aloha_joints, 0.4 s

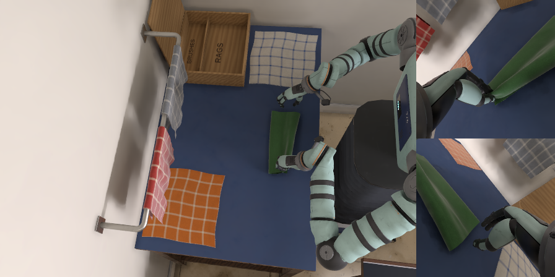R joints 15 31 -29 133 40 -103 70, 405 -149 54, 8 3 -100, 99 14 8, 32, tips 12 17 105, 17 62 106, 4 62 106. L joints 51 44 -67 128 56 -112 122, 407 97 48, 0 0 -100, -100 0 0, 0, tips 13 -30 105, 19 -41 105, 4 -40 105. Torso joints 235. Base. Camera 506 538 1364, 13 -37 -92, -99 -12 -9
[0.898, 0.774, -1.174, 2.227, 0.978, -1.957, 2.135, 0.00, 0.013, -0.030, 0.105, 0.019, -0.041, 0.105, 0.004, -0.040, 0.105, 0.254, 0.536, -0.499, 2.323, 0.695, -1.801, 1.226, 0.39, 0.012, 0.017, 0.105, 0.017, 0.062, 0.106, 0.004, 0.062, 0.106, 0.235, 0.000, 0.000, 0.000]

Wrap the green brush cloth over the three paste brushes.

[0.898, 0.774, -1.174, 2.227, 0.978, -1.956, 2.135, 0.00, 0.014, -0.050, 0.098, 0.016, -0.028, 0.099, 0.004, -0.037, 0.102, 0.214, 0.331, -0.550, 2.339, 0.633, -2.127, 1.424, 0.40, 0.012, 0.017, 0.105, 0.017, 0.062, 0.106, 0.004, 0.062, 0.106, 0.235, 0.000, 0.000, 0.000]
